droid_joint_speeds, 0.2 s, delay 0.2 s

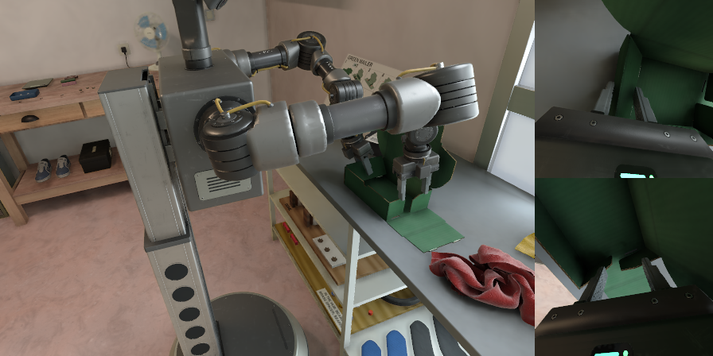R joints 99 14 -115 87 -66 5 77, 580 -134 75, 10 -1 -100, 99 -6 10, 62. L joints 94 12 -114 104 -62 -23 3, 548 75 49, 38 -8 -92, 5 -99 11, 34. Torso joints 726. Base. Camera -10 -798 654, 20 83 -53, 96 -28 -7

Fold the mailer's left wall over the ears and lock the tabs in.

[0.00, 0.00, 0.00, -0.01, 0.00, 0.00, -0.01, 0.44, -0.05, -0.11, -0.06, -0.22, -0.07, 0.05, -0.03, 0.75, 0.000, 0.000, 0.000, 0.00]
